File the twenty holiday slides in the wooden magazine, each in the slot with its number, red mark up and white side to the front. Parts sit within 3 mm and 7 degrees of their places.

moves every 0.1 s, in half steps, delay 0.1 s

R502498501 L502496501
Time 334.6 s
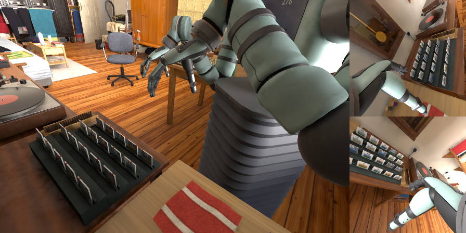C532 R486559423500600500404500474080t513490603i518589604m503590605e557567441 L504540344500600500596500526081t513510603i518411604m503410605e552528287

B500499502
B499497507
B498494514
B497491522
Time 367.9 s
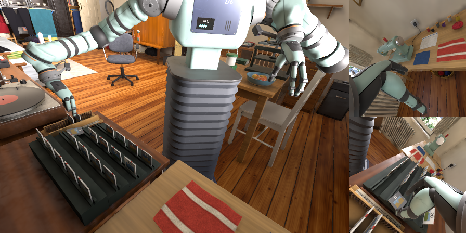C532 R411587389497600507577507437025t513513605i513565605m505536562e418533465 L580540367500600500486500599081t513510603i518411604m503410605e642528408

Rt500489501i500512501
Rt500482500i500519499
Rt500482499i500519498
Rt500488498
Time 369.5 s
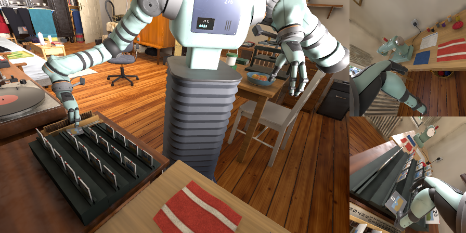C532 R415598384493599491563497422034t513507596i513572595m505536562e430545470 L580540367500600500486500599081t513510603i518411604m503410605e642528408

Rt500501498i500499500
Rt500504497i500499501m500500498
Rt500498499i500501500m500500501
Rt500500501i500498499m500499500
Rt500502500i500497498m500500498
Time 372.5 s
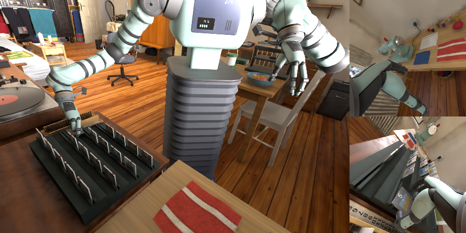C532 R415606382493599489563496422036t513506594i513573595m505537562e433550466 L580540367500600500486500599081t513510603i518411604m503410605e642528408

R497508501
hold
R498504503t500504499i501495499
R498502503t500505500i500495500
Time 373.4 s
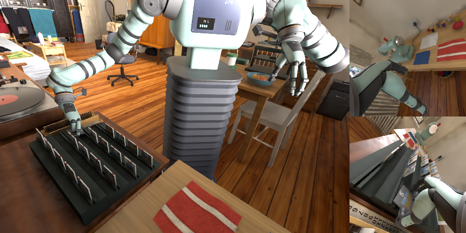C532 R415607382492599489563497422028t513512590i513569591m505537561e433550466 L580540367500600500486500599081t513510603i518411604m503410605e642528408

Rm500500497
R499498502
R499494502
R499492502
R501492503
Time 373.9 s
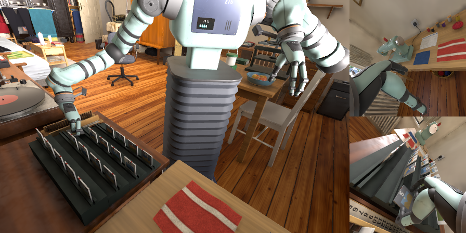C532 R415607382492599490563497422027t513513590i513569591m505537558e433550466 L580540367500600500486500599081t513510603i518411604m503410605e642528408

R501488503t501504500i501494500m500500499
R501486503
R502484501t501506499i501493499m500500498e502500504
R502480501
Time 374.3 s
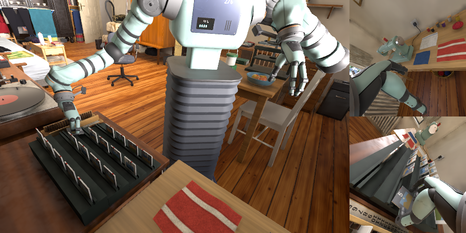C532 R415605382492599490563497422028t514512591i513569591m505537557e433549467 L580540367500600500486500599081t513510603i518411604m503410605e642528408

R502478501t500508498i501492498m500500498
R502478501
R501480503t500509498i501491498m500500498
R501478503
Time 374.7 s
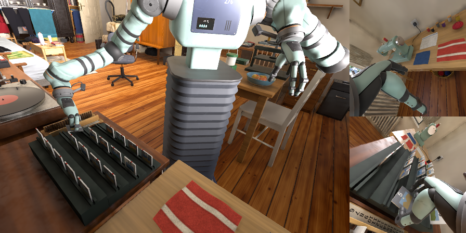C532 R415601382492599490563497422027t514513591i513569591m505537555e431548468 L580540367500600500486500599081t513510603i518411604m503410605e642528408

R501474503
R501474503t499508498m500501499
R502476501
R502484501
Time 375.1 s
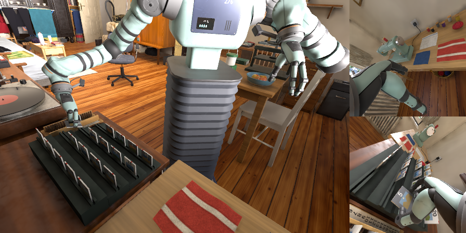C532 R415597382492599490563497422027t514513591i513569591m505537554e430546469 L580540367500600500486500599081t513510603i518411604m503410605e642528408

hold
hold
hold
hold
R507496508501490498500
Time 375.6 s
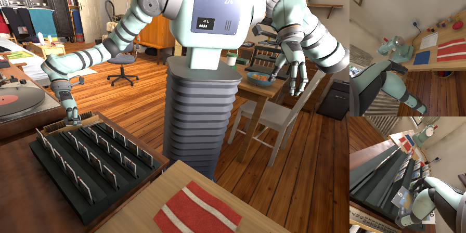C532 R415595382492599490563497422028t514513591i513569591m505538553e429545469 L580540367500600500486500599081t513510603i518411604m503410605e642528408

R514498515505478496500
R520502521507466495500
R524504526510456494500
R528506528513452494500
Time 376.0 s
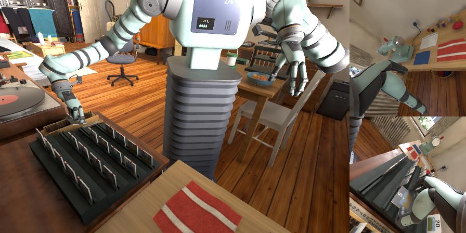C532 R419596386498600494580498440028t513513591i513569591m505538553e425542467 L580540367500600500486500599081t513510603i518411604m503410605e642528408

R529510530513450494500e480488475
R530512529514450496500e484492472
R531514527514450499500
R530516529514452499500
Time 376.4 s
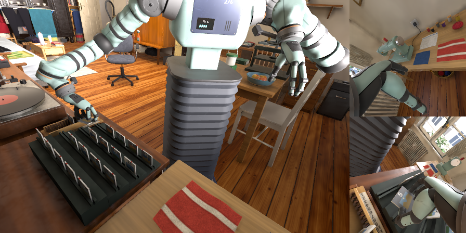C532 R424599392501600503595500470028t513513591i513569591m505538553e422540463 L580540367500600500486500599081t513510603i518411604m503410605e642528408

R528516528514454499500
R524516523512460500500
R520512518509468501500
R515508513506478501500
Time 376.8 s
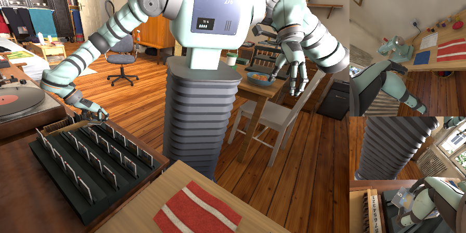C532 R430604398499599512600501502028t513513591i513569591m505538553e420539457 L580540367500600500486500599081t513510603i518411604m503410605e642528408

R509504508503488502500
R504500505
R502496504
hold
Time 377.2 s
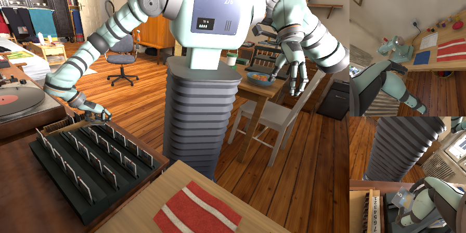C532 R431605399497599514599502510028t513513591i513569591m505538553e419539455 L580540367500600500486500599081t513510603i518411604m503410605e642528408

hold
hold
R503508502
R505516503
R503516502
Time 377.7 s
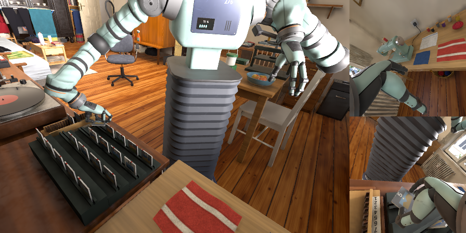C532 R431607399497599514599502510028t513513591i513569591m505538553e420539455 L580540367500600500486500599081t513510603i518411604m503410605e642528408

R502512501
R502510501
R501506503
R501502503
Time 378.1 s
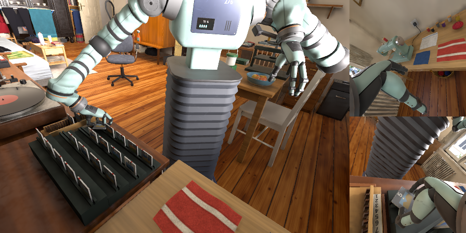C532 R432610399497599514599502510028t513513591i513569591m505538553e422542454 L580540367500600500486500599081t513510603i518411604m503410605e642528408

hold
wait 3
Rt500504499i501495499
R501500503t499500500i500499500
Rt499499500i500501500
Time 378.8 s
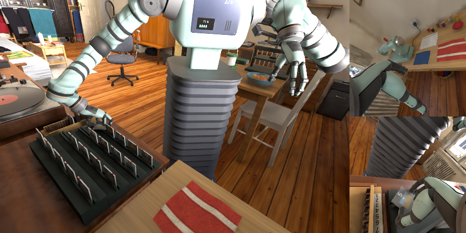C532 R432610399497599514599502510028t514513591i513569592m505538553e422542454 L580540367500600500486500599081t513510603i518411604m503410605e642528408

Rt499498501i500502502
R502492501t500497501i500503503
R503482499t501496502i500504504
R503470499t500494504i500503503m500499503
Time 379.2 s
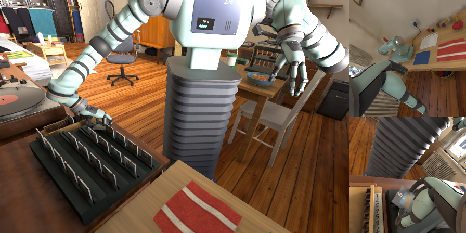C532 R432610399497599514599502510031t513511591i513571593m505538553e422542454 L580540367500600500486500599081t513510603i518411604m503410605e642528408

R503464499m500500505e491486504
R501462498m500500505e491486504
R501464498m500500505
R502478501m500500504
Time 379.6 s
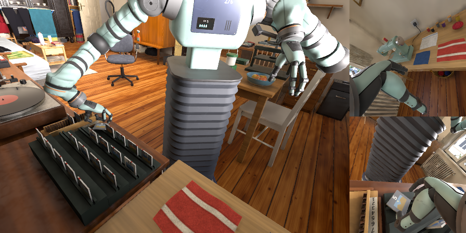C532 R432604398496599514599502510038t513505595i513574596m505537557e419538455 L580540367500600500486500599081t513510603i518411604m503410605e642528408

Rm500499504
hold
hold
hold
Rt500499501i500500501
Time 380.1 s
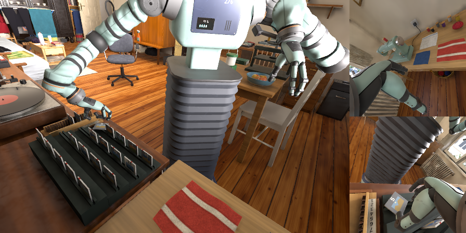C532 R432601398497599514599502510037t513505595i513574596m505536562e418537455 L580540367500600500486500599081t513510603i518411604m503410605e642528408

Rt500497504i499504505
Rt500491508i499510508
Rt500487507i500510507
Rt501488504i501507503
Rt501494501i501505500
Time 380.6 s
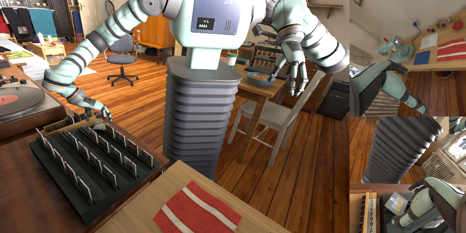C532 R432601398497599514599502510055t513493603i512585604m505536562e418537455 L580540367500600500486500599081t513510603i518411604m503410605e642528408

Rt500498500
Rt499498500
hold
hold
R502494504503486499500t500509502i500490502
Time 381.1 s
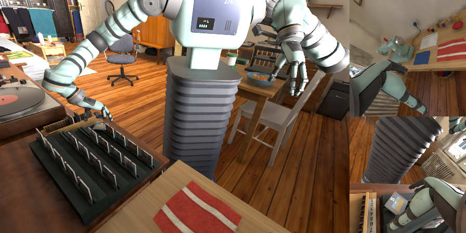C532 R432601398497599514599502510061t512489603i513589604m505536562e418537455 L580540367500600500486500599081t513510603i518411604m503410605e642528408

R502494504506472501500i500489502
R502496504508458502500t500509501
R502494504510446503500t500505500i500494500
R503494506511440504500t500503500i500496500
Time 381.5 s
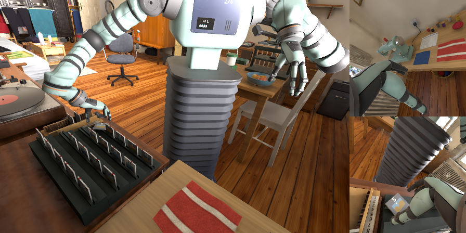C532 R432601399490598518591502540045t513499605i513578605m505536562e416535446 L580540367500600500486500599081t513510603i518411604m503410605e642528408

R505494507510440506500t500504500
R505494507509440508500t500501500e500496461
R502494508508438509500t500505500i500495500m500500499e502500464
R504496509508440509500t500501500i500499500m500501500
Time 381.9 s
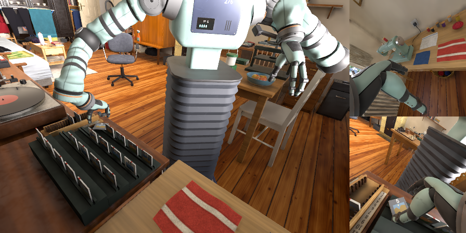C532 R432600400476595517563502578041t513502605i513575605m505536562e416533438 L580540367500600500486500599081t513510603i518411604m503410605e642528408

R505498507507440511500t500502500i500498500
R505498507505440512500i500502500
R504496509505440512500e498488476
R503498511502440513500e494482474
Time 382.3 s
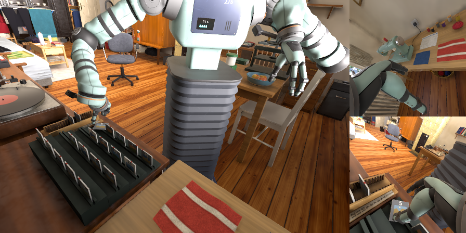C532 R432601401463593509526501596039t513504605i513574605m505537562e416533434 L580540367500600500486500599081t513510603i518411604m503410605e642528407

R503498511502440513500e494482478
R503498511500440512500e497488485
R502500513497440512500e497490489
R502502513497440512500e499498502
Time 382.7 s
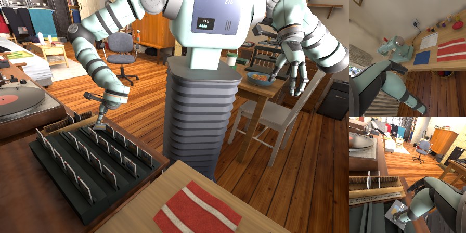C532 R432601402455588489479501598039t513504605i513574605m505537562e415529429 L580540367500600500486500599081t513510603i518411604m503410605e642528408

R500500512496440511500
R500500512494440510500
R500502512492440509500
R500502512490438510500
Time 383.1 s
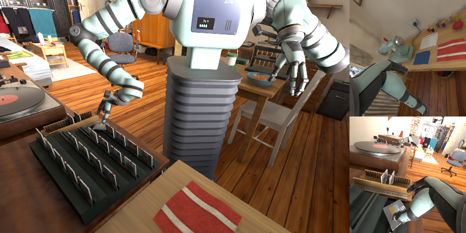C532 R432602404459583462433501574039t513504605i513575605m505537562e414529435 L580540367500600500486500599081t513510603i518411604m503410605e642528408

R497502512490438510500
R497504510489440507500e485476514
R497504510488440505500
R497502510486440504500
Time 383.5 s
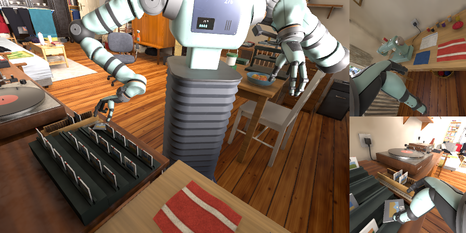C532 R432603406478578441406501535039t513504605i513575605m505537562e411525438 L580540367500600500486500599081t513510603i518411604m503410605e642528408

R496502507486442504500
R497502505489450503500
R497500505491460499500
R500498504494474499500
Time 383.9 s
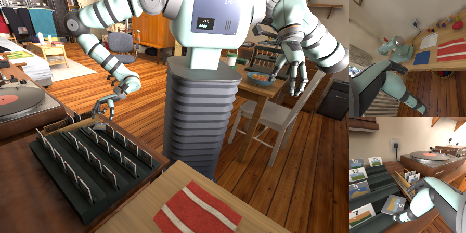C532 R432604406499573431400500501039t513504605i513575605m505537562e409520437 L580540367500600500486500599081t513510603i518411604m503410605e642528408

R499498502496484500500
hold
hold
R502496501
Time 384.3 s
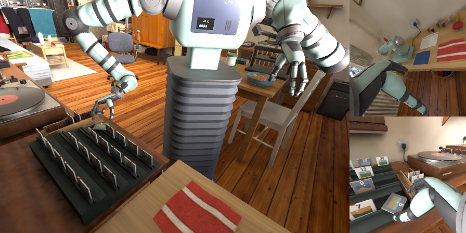C532 R432604407507571430400501491039t513504605i513575605m505537562e409518436 L580540367500600500486500599081t513510603i518411604m503410605e642528408

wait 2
R502508492493500508500
R505518484486500513500
R503518483490502510500
R502512485
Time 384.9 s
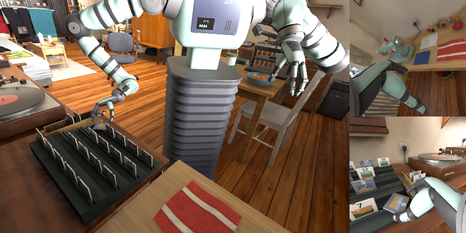C532 R432606404504567426401495491039t513504605i513575605m505537562e410523437 L580540367500600500486500599081t513510603i518411604m503410605e642528408

R503508488
R502504492
R501500498
hold
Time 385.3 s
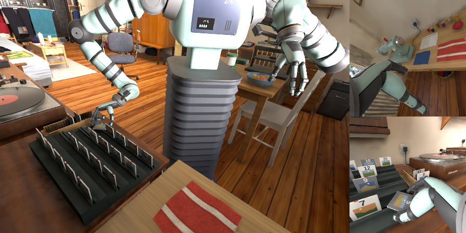C532 R432609401502566425401493492039t513504605i513575605m505537562e412526436 L580540367500600500486500599081t513510603i518411604m503410605e642528408

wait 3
Rt500504500i500495500
Rt500509500
hold
Rt500503500i500495500
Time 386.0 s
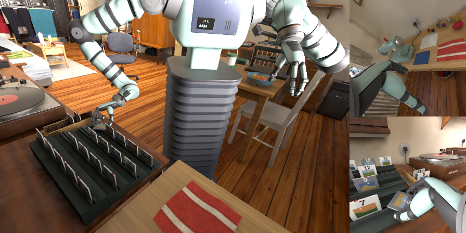C532 R432609401502566425401493492033t513509605i513571605m505537562e412526436 L580540367500600500486500599081t513510603i518411604m503410605e642528408

Rt500498500i500499500
Rt500501500i500494500m500499499
Rt500507499i500492499m500500497
Ri500493499
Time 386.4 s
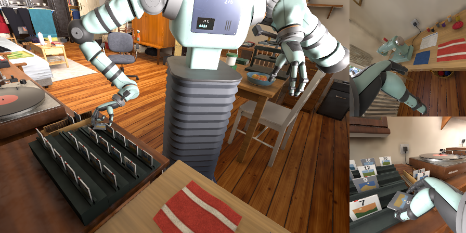C532 R432609401502566425401493492031t513508605i513569606m505537562e412526436 L580540367500600500486500599081t513510603i518411604m503410605e642528408

Rt501510499i501492499m500500497
R502494501m500500497
R502488501
R499484502i500491499m500500497
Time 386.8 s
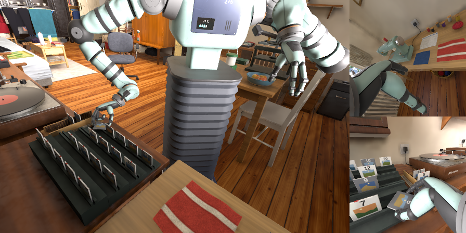C532 R432608401502566425401493492030t513510604i513568605m505537558e412526436 L580540367500600500486500599081t513510603i518411604m503410605e642528408

R501482503
R501480503
R501480503t500509499m500500498
R502480501
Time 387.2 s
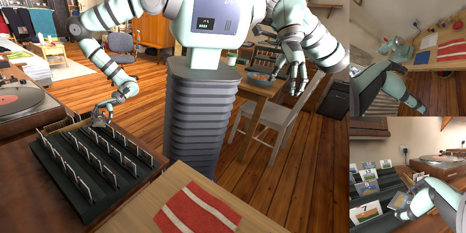C532 R432605401502566425401493492030t513510604i512568605m505537556e411524436 L580540367500600500486500599081t513510603i518411604m503410605e642528408

R502478501
R502476501m500501498
R502474501
R502474501
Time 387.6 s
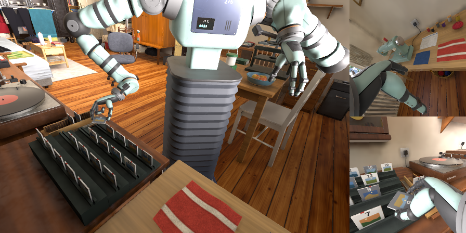C532 R432601401502566425401493492030t513510604i512568605m505537554e409520437 L580540367500600500486500599081t513510603i518411604m503410605e642528408

R501480503
hold
hold
R500496500
hold
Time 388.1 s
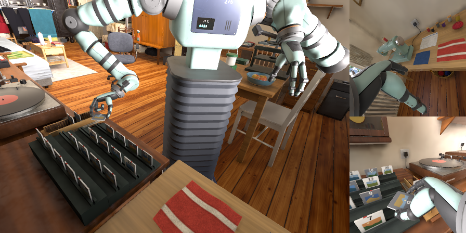C532 R432598401502566425401493492030t513510604i512568605m505538553e408518437 L580540367500600500486500599081t513510603i518411604m503410605e642528408

hold
hold
R497492505510504499500
R490486506523508497500
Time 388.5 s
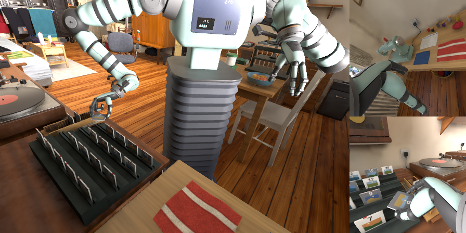C532 R431598401501569427400494493030t513510604i512568605m505538553e408516436 L580540367500600500486500599081t513510603i518411604m503410605e642528408

R484482504535514495500
R481480505545518494500
R478480506551520492500
R477480508552522490500
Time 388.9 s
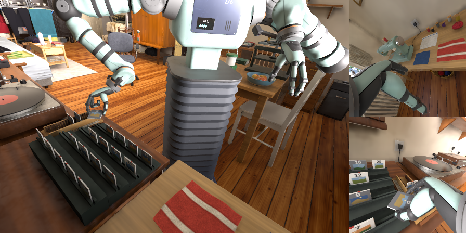C532 R427595403498586448400499502030t513510604i512568605m505538553e406507432 L580540367500600500486500599081t513510603i518411604m503410605e642528408

R475480507551522488500
R475482507551520483500
R475484507549520482500
R475486507548520481500
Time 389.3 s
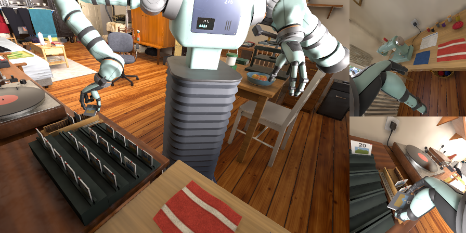C532 R421592406503599489402505521030t513510604i512568605m505538553e406489427 L580540367500600500486500599081t513510603i518411604m503410605e642528408

R482490503534514485500t499509500i502491500
R493494500517508491500
R496498502512506495500e506490478
R495498504512504495500e512482463
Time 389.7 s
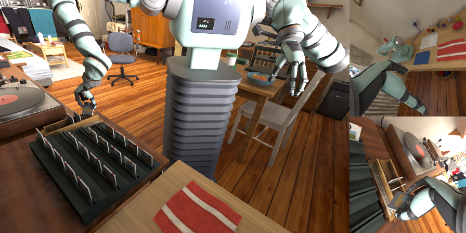C532 R419591407511599506405509530030t511510605i513568606m505538553e407486426 L580540367500600500486500599081t513510603i518411604m503410605e642528408

R495494501506504497500e513478466
R497494501504502498500e511482472
R499492502503500499500e510488478
Rt502509499i500491499
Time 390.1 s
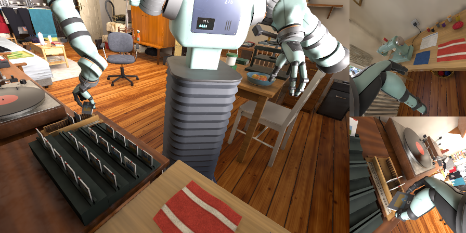C532 R418591407514598511406510532030t511510605i514568606m505538553e409481418 L580540367500600500486500599081t513510603i518411604m503410605e642528407

hold
hold
hold
R501496503499504502500
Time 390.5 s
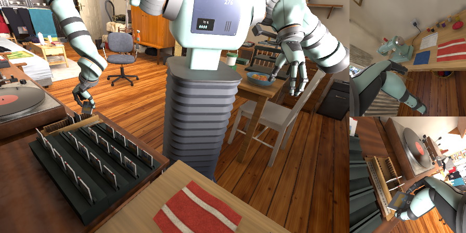C532 R418591407514598511406510532030t512510605i513568606m505538553e410481418 L580540367500600500486500599081t513510603i518411604m503410605e642528407

R498494511498522503500
R496490519498544508500
R495486525497564510500
R493484528495578509500
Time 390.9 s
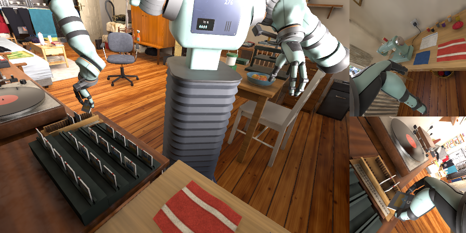C532 R417590409512599507416507554030t512510605i513568606m505538553e409480418 L580540367500600500486500599081t513510603i518411604m503410605e642528407

R493484528495584509500
R492484526497586510500
R493484519498584508500
R495486516498584508500
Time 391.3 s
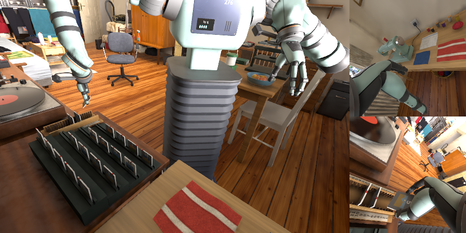C532 R415587414506600497465505594030t512510605i513568606m505538553e409478423 L580540367500600500486500599081t513510603i518411604m503410605e642528407

R497488512498584511500
R499488506498584511500
R498490499499584513500
R500492493503582515500
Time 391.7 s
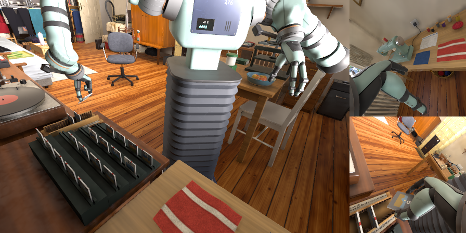C532 R413585416492600496537507593030t512510605i513568606m505538553e408475427 L580540367500600500486500599081t513510603i518411604m503410605e642528407

R503494488502576517500
R504494486502568517500
R503494490501550514500
R503496495499528509500
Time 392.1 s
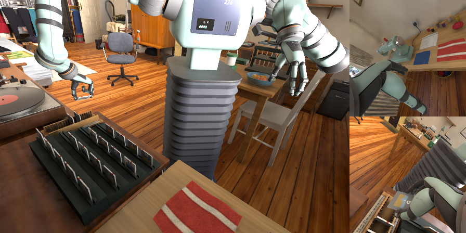C532 R413584413481598504574512566030t512510605i513568606m505538553e408475427 L580540367500600500486500599081t513510603i518411604m503410605e642528407

R501496498500512504500
hold
hold
hold
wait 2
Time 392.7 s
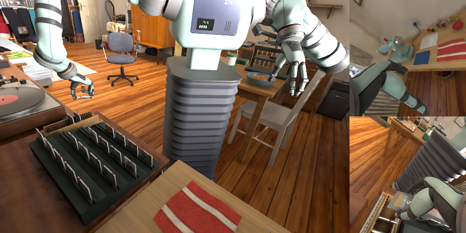C532 R413584412478597506579514559030t512510605i513568606m505538553e408475428 L580540367500600500486500599081t513510603i518411604m503410605e642528407

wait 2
Re494504506
hold
R502498504
Re497506510
